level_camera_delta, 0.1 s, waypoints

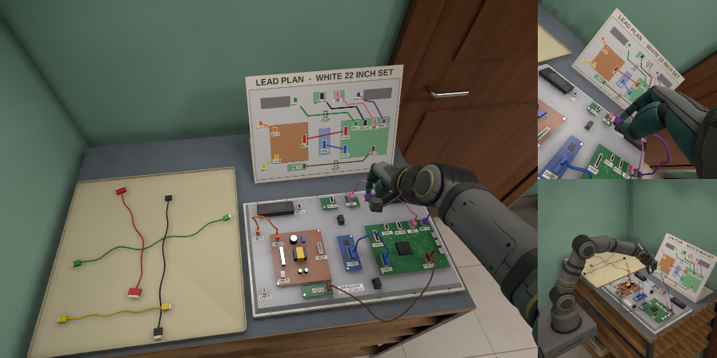R 213 552 363, -9 100 2, -7 -3 100, 2, tips 13 28 104, 13 49 105, 5 38 53. Base. Camera 1601, 0 81 59, 100 0 0

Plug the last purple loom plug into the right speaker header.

R554486530505499460498t501512496i502488496m500500500 B500500500
